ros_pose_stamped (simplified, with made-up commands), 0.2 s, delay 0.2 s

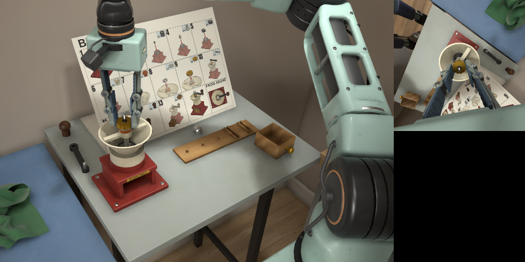R 491 140 200, 0 0 -100, 66 75 0, 32. Base. Camera -117 405 679, 63 -47 -62, -57 -82 5
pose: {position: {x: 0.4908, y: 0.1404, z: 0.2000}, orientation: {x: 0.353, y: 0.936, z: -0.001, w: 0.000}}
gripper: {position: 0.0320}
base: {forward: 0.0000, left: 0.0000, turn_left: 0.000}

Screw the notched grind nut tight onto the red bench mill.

pose: {position: {x: 0.4908, y: 0.1404, z: 0.1990}, orientation: {x: 0.540, y: 0.842, z: -0.001, w: 0.000}}
gripper: {position: 0.0231}
base: {forward: -0.0002, left: 0.0000, turn_left: 0.000}
